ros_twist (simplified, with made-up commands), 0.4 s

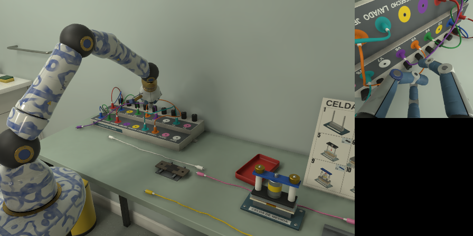R 688 46 145, 49 43 -76, 57 50 65, 24, tips 0 21 120, 17 9 146, -17 9 147. Base. Camera -262 -752 626, 75 52 -41, 55 -83 -5

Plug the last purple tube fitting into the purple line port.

twist: {linear: {x: -0.057, y: 0.111, z: 0.032}, angular: {x: -0.38, y: 0.64, z: -0.83}}
gripper: {position: 0.024}
thumb: {thumb_x: 0.000, thumb_y: 0.000, thumb_z: 0.000}
index: {index_x: 0.000, index_y: 0.000, index_z: 0.000}
middle: {middle_x: 0.000, middle_y: 0.000, middle_z: 0.000}
cmd_vel: {linear: {x: 0.000, y: 0.000}, angular: {z: 0.000}}
